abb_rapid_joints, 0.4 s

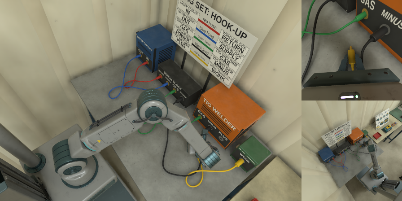R joints 18 53 -31 93 -107 -70 -139, 575 -238 878, 39 52 -76, 79 -61 -1, 21. Torso joints 529. Base. Camera 80 -389 1852, 41 41 -81, 75 -66 5
MoveAbsJ [18.4,53.3,-30.8,93.4,-106.8,-70.4,-139.4], vmax, fine, tool0;
g_MoveTo 20.7;
Set_torso [529.3];
Set_base [0.0,0.0,0.0];

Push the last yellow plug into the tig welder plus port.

MoveAbsJ [17.2,48.3,-32.2,97.9,-107.3,-69.7,-137.6], vmax, fine, tool0;
g_MoveTo 0.0;
Set_base [-0.1,0.0,0.0];
